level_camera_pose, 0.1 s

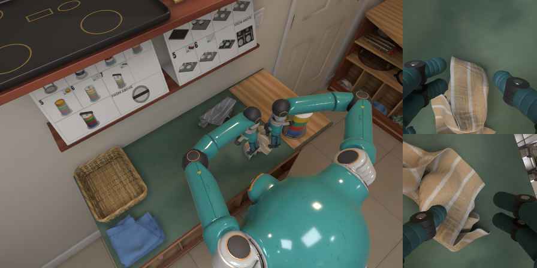R 297 1043 667, 0 100 1, 19 1 -98, 45, tips 0 -32 145, 12 30 146, -12 30 146. L 174 1038 627, 0 100 1, -68 -1 73, 45, tips 0 32 146, 12 -30 146, -12 -30 146. Base. Camera 1148, -2 83 56, 100 3 0
R574761417500600501519501402045t500500500i500500500m500500500 L544759407500600501432499573045t500500500i500500500m500500500 B500500500

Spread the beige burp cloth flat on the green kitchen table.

R574762417500600501519501402043t500504499i500498500m500497500 L544761407500600501432499573045t500500499m500499500
